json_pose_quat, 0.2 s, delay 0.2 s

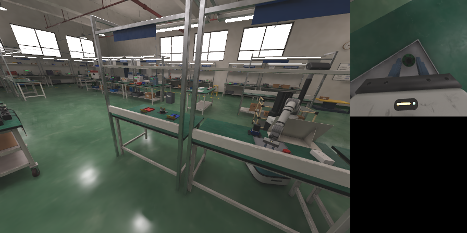R 614 -555 831, 27 -28 -92, -71 -70 0, 40. Base. Camera 1557 -1317 1492, -93 -8 -37, -10 99 3
{"arm": {"position": [0.614, -0.555, 0.831], "rotation": [0.076, 0.904, -0.378, 0.184], "gripper": 0.040}, "base": [0.000, 0.000, 0.000]}

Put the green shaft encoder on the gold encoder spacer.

{"arm": {"position": [0.616, -0.557, 0.824], "rotation": [0.077, 0.904, -0.378, 0.184]}}
